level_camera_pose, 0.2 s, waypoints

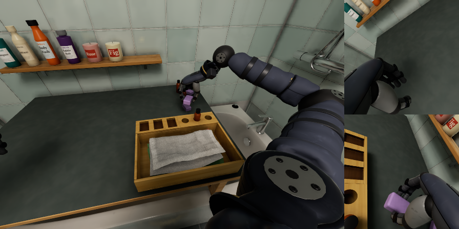R 74 332 511, -2 100 2, -92 -3 39, 29, tips 16 24 125, 24 68 126, 6 68 125, -10 43 56, -22 42 51. L -411 269 163, 0 100 -1, 43 -1 -90, 26, tips 14 -26 124, 21 -68 125, 4 -68 125, -13 -68 122, -28 -70 109. Base. Head -39 40. Camera 461, 0 64 76, 100 0 0
R519583378498600502408497539029t500500500i500500500m500500500r500500500l500500500 L397567291500600499543499410026t500500500i500500500m500500500r500500500l500500500 B500500500 E500500

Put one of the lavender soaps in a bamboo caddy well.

R514583372498600501404498527015t502515497i499492498m500494498l501499501 L397567291500600499543500410027i500501500m500501500r500501500l500501500
